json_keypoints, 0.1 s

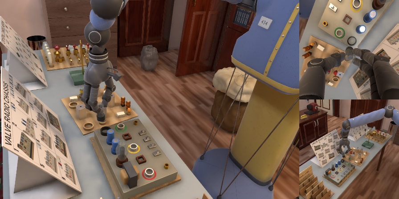R 898 -56 160, 0 0 -100, 86 51 0, 17, tips 0 -20 176, 15 19 178, -15 20 178. Base. Camera 1089 617 651, -42 -72 -55, -89 46 8
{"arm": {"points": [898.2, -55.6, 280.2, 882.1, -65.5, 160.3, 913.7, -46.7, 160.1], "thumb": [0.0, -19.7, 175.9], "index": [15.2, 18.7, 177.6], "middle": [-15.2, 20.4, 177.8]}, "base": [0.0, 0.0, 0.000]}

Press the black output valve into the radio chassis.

{"arm": {"points": [891.7, -30.7, 272.8, 882.1, -36.0, 152.8, 900.8, -24.9, 152.8], "thumb": [0.0, 2.3, 165.9], "index": [15.2, 1.7, 170.6], "middle": [-15.2, 1.4, 169.8]}}
